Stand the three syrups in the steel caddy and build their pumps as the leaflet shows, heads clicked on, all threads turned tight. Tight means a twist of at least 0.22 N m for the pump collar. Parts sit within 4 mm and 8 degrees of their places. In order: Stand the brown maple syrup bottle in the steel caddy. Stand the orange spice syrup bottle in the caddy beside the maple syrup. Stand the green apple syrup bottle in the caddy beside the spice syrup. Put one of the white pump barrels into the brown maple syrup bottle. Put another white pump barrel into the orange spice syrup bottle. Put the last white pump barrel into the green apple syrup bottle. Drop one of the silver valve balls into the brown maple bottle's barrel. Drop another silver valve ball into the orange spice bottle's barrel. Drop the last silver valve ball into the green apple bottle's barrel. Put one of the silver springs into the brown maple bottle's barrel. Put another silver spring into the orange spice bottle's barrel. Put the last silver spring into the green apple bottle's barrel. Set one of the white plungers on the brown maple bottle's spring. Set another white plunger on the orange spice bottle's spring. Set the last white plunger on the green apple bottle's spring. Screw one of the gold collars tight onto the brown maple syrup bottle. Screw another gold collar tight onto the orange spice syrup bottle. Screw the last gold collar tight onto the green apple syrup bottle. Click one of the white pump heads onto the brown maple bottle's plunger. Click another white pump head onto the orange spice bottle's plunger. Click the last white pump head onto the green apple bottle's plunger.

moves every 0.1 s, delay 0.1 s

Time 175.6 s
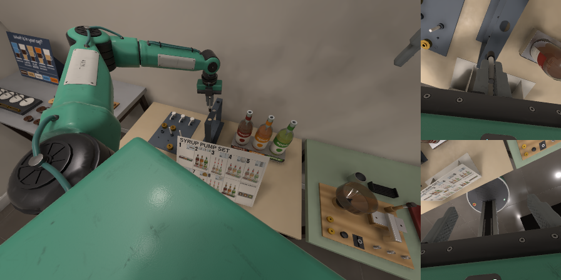C555 R588531300501600500582499442110e629493217 L504631397500600500600500492008e421551364 E535554

L555481490
L555480490
L555481489
L553481490e549493504
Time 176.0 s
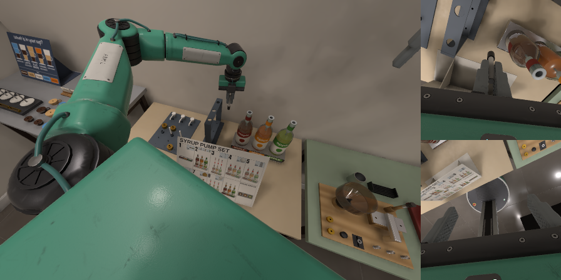C555 R587532300501600500582499442110e629493217 L528623393500600500600500492008e441548368 E535554

L548483491500500499500e548493502
L542485492e542496500
L529489494e530498499
L516493497
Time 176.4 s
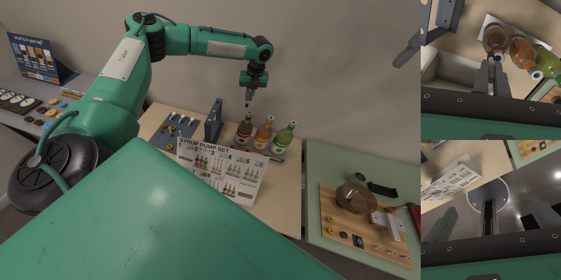C555 R587532300500600500582500442110e629493217 L546617390500600500600500492008e457545368 E535554

L507496498
hold
hold
hold
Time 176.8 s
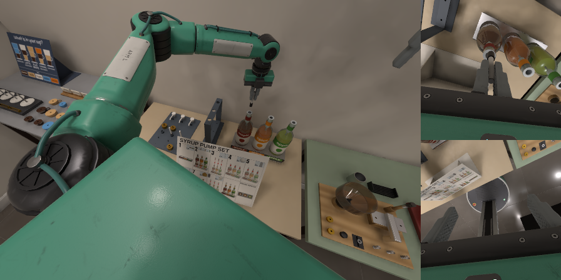C555 R587532300500600500582500442110e629493217 L548617390501600500600500492008e459545368 E535554

hold
hold
hold
L498499499
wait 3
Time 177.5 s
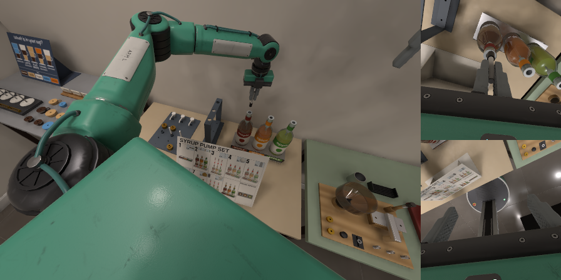C555 R587532300500600500582500442110e629493217 L548617390501600500600500492008e459545368 E535554

L499503496
L499506492
L498507491
L498507491
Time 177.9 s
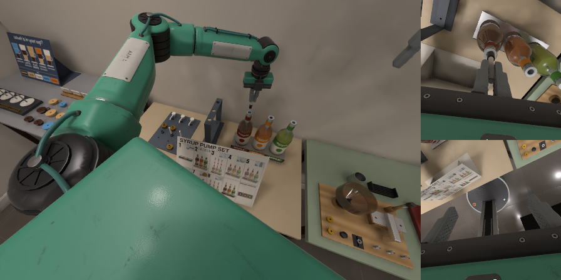C555 R587532300500600500582500442110e629493217 L548619388501600500600500492008e458546368 E535554

L499507494
L499507497
L500508499
L500510499
